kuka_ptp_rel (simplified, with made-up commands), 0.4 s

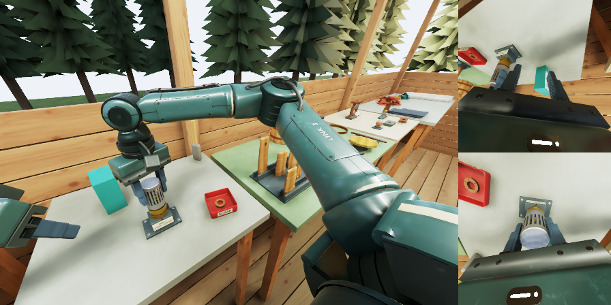R joints 112 23 -101 92 110 -88 46, 456 -62 911, 0 0 -100, -36 93 0, 45. L joints 117 48 -94 128 93 -71 47, 405 100 956, 40 -28 -88, 57 82 0, 53. Torso joints 246. Base. Camera 103 -52 1200, 71 -50 -50, -57 -82 0

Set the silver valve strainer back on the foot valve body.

R: PTP_REL {A1 3.11, A2 -0.75, A3 -4.09, A4 0.22, A5 2.68, A6 2.89, A7 46.98}
R: GRIP(35.6)
